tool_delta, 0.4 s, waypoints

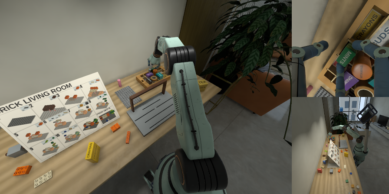R 49 509 787, -21 93 31, 55 37 -75, 54, tips 0 -35 146, 31 17 147, -30 17 146. Base. Head -36 49. Camera 1529, 0 75 66, 100 0 0

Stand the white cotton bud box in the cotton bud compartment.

R500495486500500500502t500499500i501501500m499501500 B500500500 E500500
